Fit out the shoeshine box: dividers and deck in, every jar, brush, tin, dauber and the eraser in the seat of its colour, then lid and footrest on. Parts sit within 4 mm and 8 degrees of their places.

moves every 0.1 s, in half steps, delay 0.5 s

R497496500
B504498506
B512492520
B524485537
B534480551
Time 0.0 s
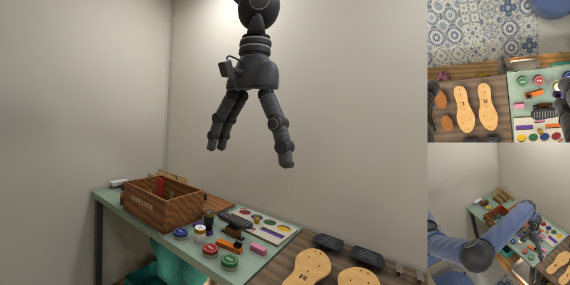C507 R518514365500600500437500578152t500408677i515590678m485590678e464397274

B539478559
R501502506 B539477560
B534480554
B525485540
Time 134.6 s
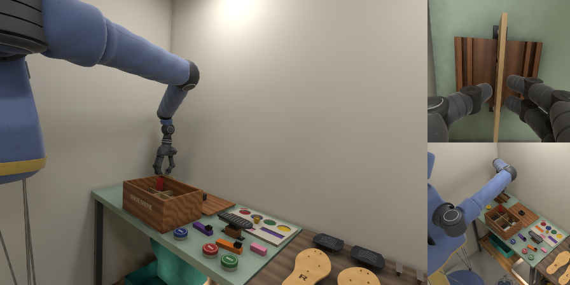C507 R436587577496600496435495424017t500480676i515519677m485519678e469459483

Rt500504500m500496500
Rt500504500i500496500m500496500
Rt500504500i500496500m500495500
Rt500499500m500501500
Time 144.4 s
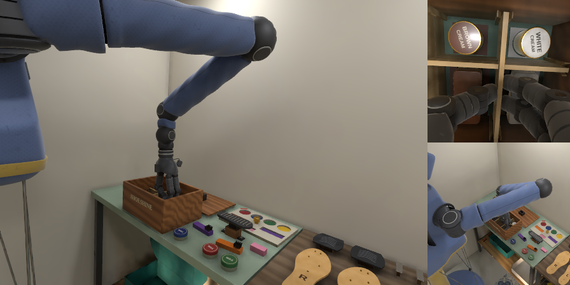C507 R460586473506600495575492434000t500489675i515511677m485511677e526440425

Rt500499500i500501500m500501500
R497498499t500498500i500502500m500502500
hold
hold
R497492499
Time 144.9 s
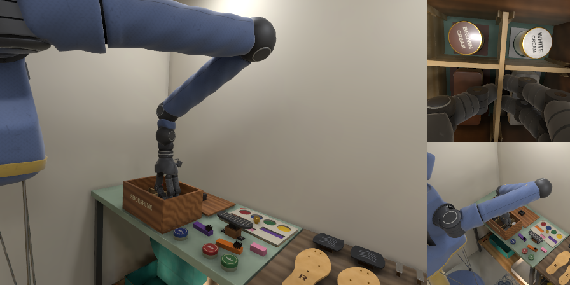C507 R460586473506600495575492434001t500488676i515512677m485511677e526440425

R497482499
R497462499500502500500
R498442496500508500500
R505424485502518499500e514450455
R516414470504534500500t500499500m500501500e522448428
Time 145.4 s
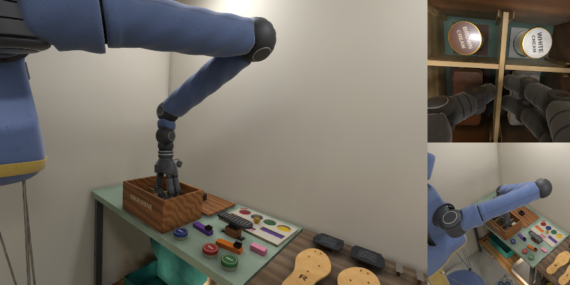C507 R460586473506600495575492434005t500486676i515514677m485513678e526440425

R525416451504546500500t500498500i500501500e530454405
R535432434503556501500t500498501i500501501e534468389
R542456424503560501500m500501501e537486379
R543482422503562503500e535504375
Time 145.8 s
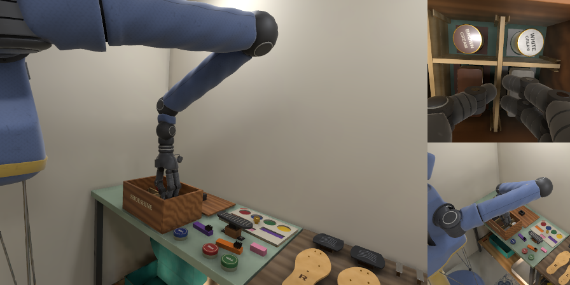C507 R460580473506600496573493432005t500486676i515514677m485513678e527435422

R543508422503562503500t500491500i500509500m500509500
R541530425503562501500t500483500i500517500m500517500
R535552434501560502500t500477500i500523500m500523500
R526574448501556502500
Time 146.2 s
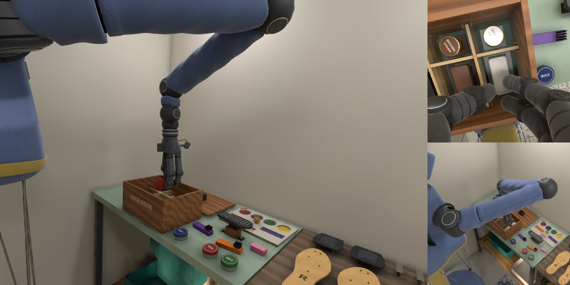C507 R466563463504600497549496413008t500484676i515514677m485514678e532425404

R518580465501548502500
R510576477502536499500e513582462
R504560488502524499500e509574470
R500540494500514500500e506556478
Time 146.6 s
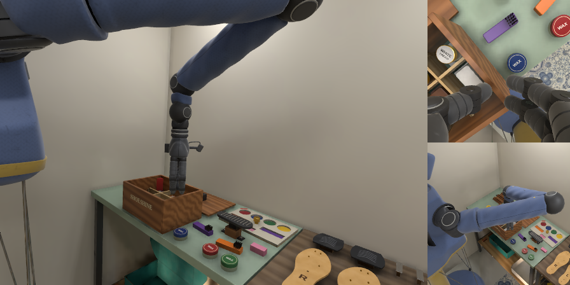C507 R475564447501600499505499400024t500476677i515522678m485522678e539429378

R499520498e503534486
hold
R496498500502500499500
hold
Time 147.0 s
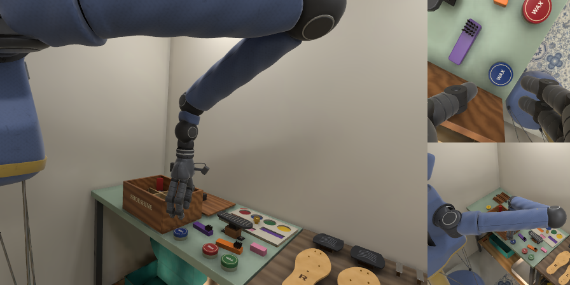C507 R480582438500600500468500405057t500459677i515539678m485539678e543448367

hold
R497504499
R498514501
R496528502
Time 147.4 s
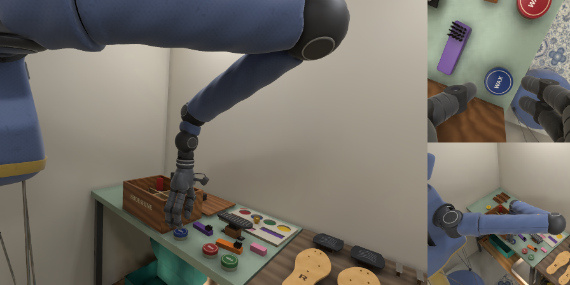C507 R480586438499600500464499407058t500459677i515539678m485539678e543452366

R496536502
R496534502
R497526499
R497518499
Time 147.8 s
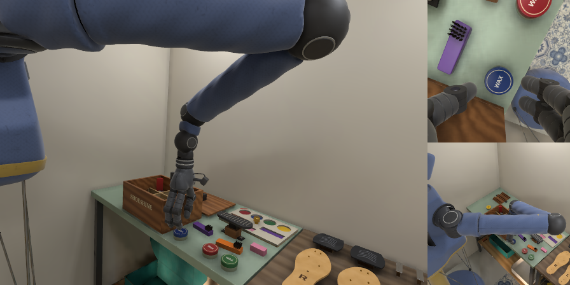C507 R480587438499600500464500407058t500459677i515539678m485539678e543453366

R497512499
R497506499
hold
R498498501
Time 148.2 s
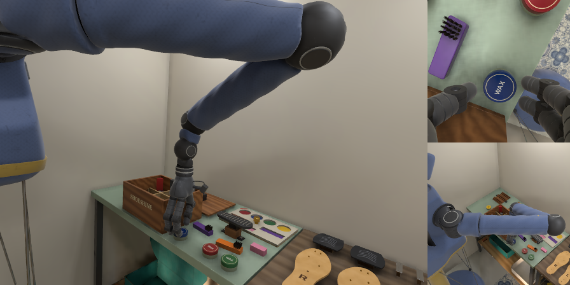C507 R480595438499600500464500407058t500459677i515539678m485539678e543458368

Rt500505500i500495500m500495500
Rt500512500i500488500m500488500
Rt500512500i500488500m500488500
Rt500504499i500497499m500497499
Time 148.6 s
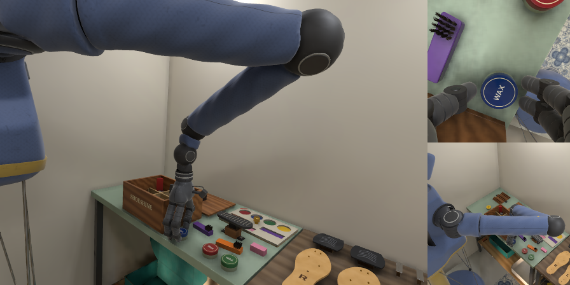C507 R480597438499600500464500407058t500459677i515539678m485539678e543459368

Rt500506498i500496499m500496499
Rt500509497i500493498m500494498
hold
Rt500509498i500492498m500493498
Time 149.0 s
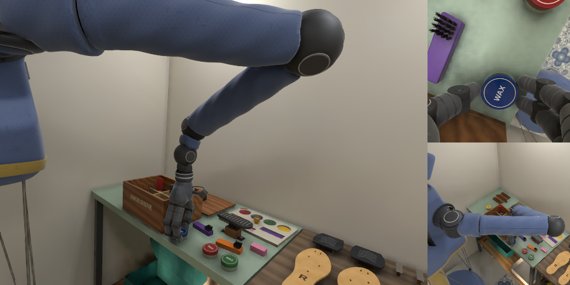C507 R480597438499600500464500407044t500466677i515532678m485532678e543459368

hold
hold
R497484499
R501470502e501480493
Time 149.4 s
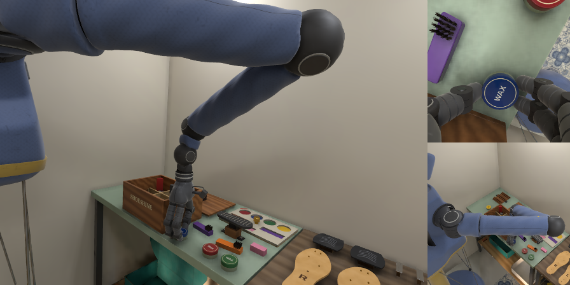C507 R480597438499600500464500407041t500468676i515531678m485531678e543459368

R515450511500504500500e500466485
R533436521500510500500e500460474
R558432537500514500500e498460475
R581438549498518501500
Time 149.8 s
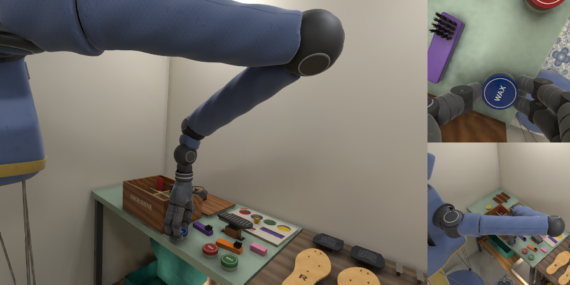C507 R480597438499600500464500407041t500468677i515531678m485531678e543459368

R597448557498522501500
R603462561499526498500
R604474563499528498500e498486516
R604482563499528498500e498488522
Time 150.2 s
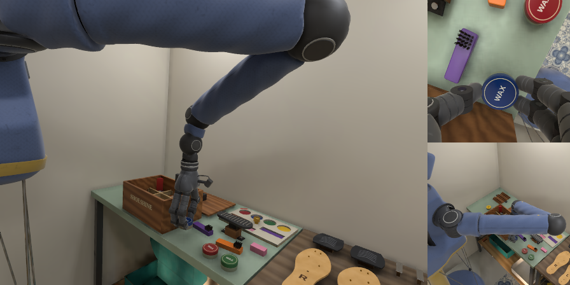C507 R485587441499600501460500409041t500468677i515531678m485531678e543453365

R604490563499528498500e499498529
R604498563501528497500e498506533
R604506563501528497500e496510549
R603516561499528498500e497516551
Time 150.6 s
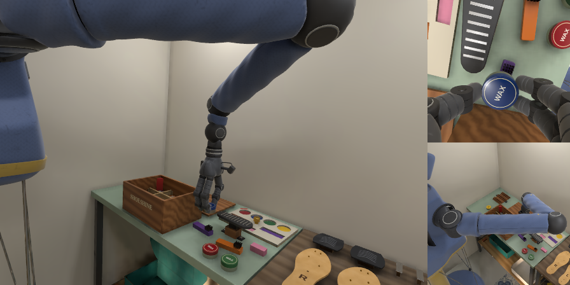C507 R509577456499600500443499418041t500468677i515531678m485531678e543446364

R599528561501526497500e494526565
R593542557501522497500e494534563
R575552547501516497500e493540557
R552558533501512497500e493544551
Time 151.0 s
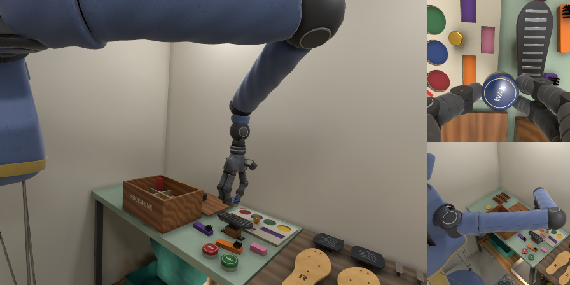C507 R529577468498600499429498430041t500468677i515531678m485531678e543445369

R527546517501508497500
R509532507
R498516501
R496502500501500497500
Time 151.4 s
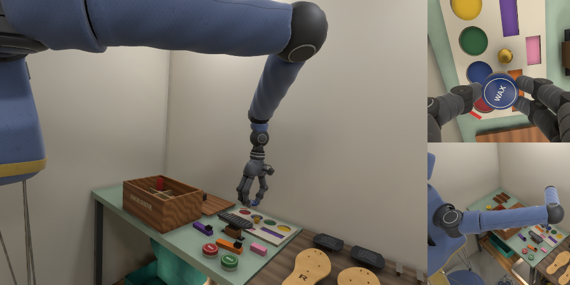C507 R551584480498600499417497444041t500468677i515531678m485531678e542449382

hold
hold
R497498499
R497502499
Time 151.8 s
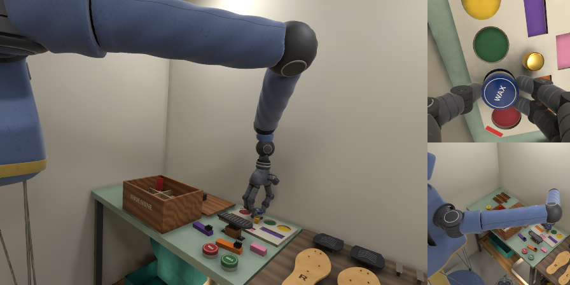C507 R556593484498600499415498448041t500468677i515531678m485531678e540456389

R497506499501500497500
R496506500
R496504500
R497504499
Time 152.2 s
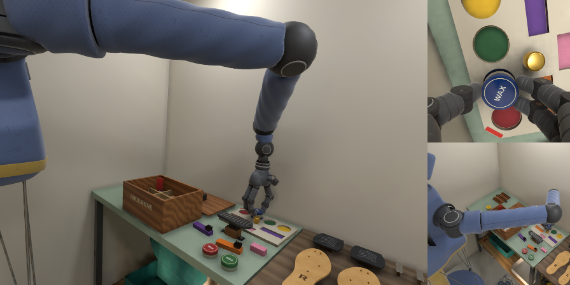C507 R556594484499600499415498448041t500468677i515531678m485531678e540456389

R497506499
hold
hold
R497496499
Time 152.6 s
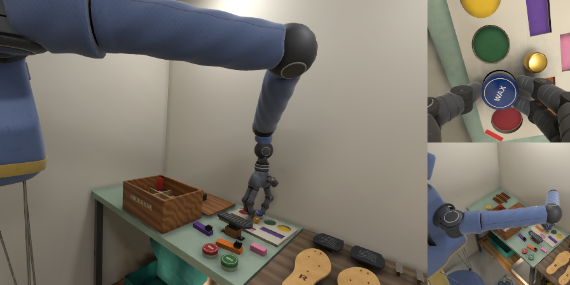C507 R556595484500600500415500448041t500468677i515531678m485531678e541457389

hold
hold
hold
hold
hold
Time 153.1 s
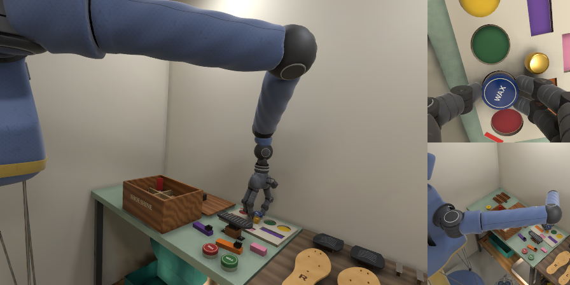C507 R556596484500600500415500448041t500468677i515531678m485531678e540458389

Rt500505499i500496499m500497499
Rt500501500i500499500m500499500
Rt500498500i500502500m500501500
Rt500497500i500503500m500503500
Rt500497500i500503500m500504500
Rm500503500
hold
Rt500499500
R497492499t500495500i500505500m500504500
R497480499
R495462498
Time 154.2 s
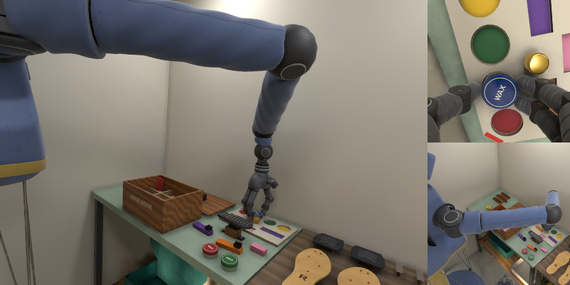C507 R556596484500600500415500448047t500464677i515534678m485534678e541458389

R491444493m500502500
R477434475
R462432449501502502500
R445444425503502503500e510476414
R434458413503502503500
